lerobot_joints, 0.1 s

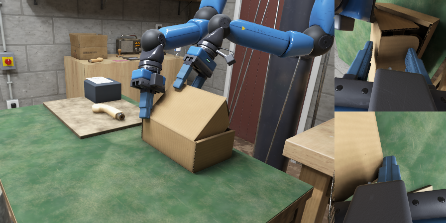R joints -13 23 61 17 -59 -86, 631 -25 911, 34 35 -87, 93 0 37, 0. L joints -34 2 99 -20 -73 -55, 510 7 976, 57 0 -82, -82 0 -57, 58. Torso joints 831. Base. Camera 1056 574 1179, -61 -72 -33, -77 63 6
{"right_j1.pos": -13.5, "right_j2.pos": 23.2, "right_j3.pos": 60.6, "right_j4.pos": 17.3, "right_j5.pos": -59.5, "right_j6.pos": -85.8, "right_grip.pos": 0, "left_j1.pos": -34.4, "left_j2.pos": 2.1, "left_j3.pos": 99.2, "left_j4.pos": -19.6, "left_j5.pos": -72.6, "left_j6.pos": -54.5, "left_grip.pos": 62, "t1.pos": 831.5, "forward.pos": 0.0, "left.pos": 0.0, "turn_left.pos": 0.0}

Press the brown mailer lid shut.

{"right_j1.pos": -13.5, "right_j2.pos": 23.2, "right_j3.pos": 60.6, "right_j4.pos": 17.3, "right_j5.pos": -59.6, "right_j6.pos": -85.8, "right_grip.pos": 0, "left_j1.pos": -33.7, "left_j2.pos": 2.6, "left_j3.pos": 96.4, "left_j4.pos": -19.7, "left_j5.pos": -69.8, "left_j6.pos": -54.2, "left_grip.pos": 62, "t1.pos": 831.4, "forward.pos": 0.0, "left.pos": -0.1, "turn_left.pos": 0.0}
